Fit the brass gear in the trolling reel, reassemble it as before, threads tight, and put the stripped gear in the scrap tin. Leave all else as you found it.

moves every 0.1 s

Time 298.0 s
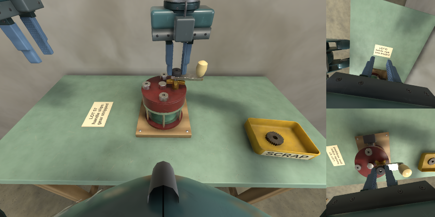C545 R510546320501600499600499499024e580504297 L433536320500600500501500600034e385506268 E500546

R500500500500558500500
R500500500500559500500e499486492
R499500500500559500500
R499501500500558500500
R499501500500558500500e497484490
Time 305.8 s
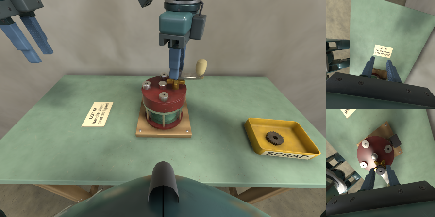C545 R510546320500600499536501593032e566474273 L433536320500600500501500600034e385506268 E500546

R503482500
R514475500
R528472500
R543477500e534500489
R553484500e548509494
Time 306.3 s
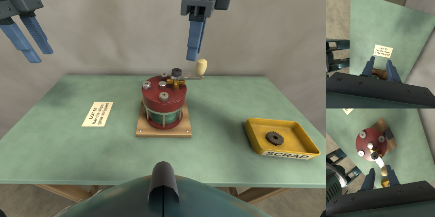C545 R522534320500600499536501593032e576473269 L433536320500600500501500600034e385506268 E500546

R558491500e552516495
R559495500e551521495
R558498500500500499500e545521492
R558501500e543525491
R557504499e539526490
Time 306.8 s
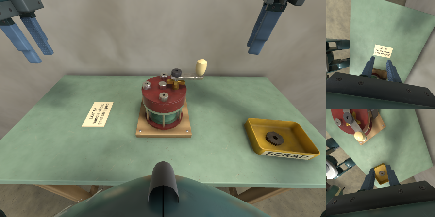C545 R554532320500600499536501593032e603485265 L433536320500600500501500600034e385507268 E500546

R554507500e533523488
R541510500e525521492
R526512500e518520497
R512509500e510512500
hold
